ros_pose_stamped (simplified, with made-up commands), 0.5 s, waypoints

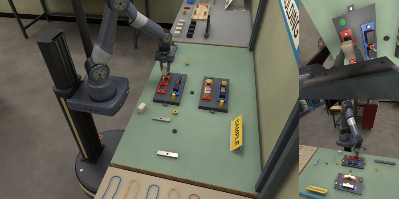R 370 256 962, 0 0 -100, 100 1 0, 31. Base. Camera 657 -912 1816, -24 70 -67, 96 27 -6
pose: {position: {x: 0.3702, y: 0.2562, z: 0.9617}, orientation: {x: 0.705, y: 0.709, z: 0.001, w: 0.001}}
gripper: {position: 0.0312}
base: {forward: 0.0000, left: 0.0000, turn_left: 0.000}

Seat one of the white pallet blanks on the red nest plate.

pose: {position: {x: 0.3698, y: 0.2556, z: 0.9267}, orientation: {x: 0.705, y: 0.709, z: 0.002, w: 0.001}}
gripper: {position: 0.0215}
base: {forward: 0.0000, left: -0.0001, turn_left: 0.000}
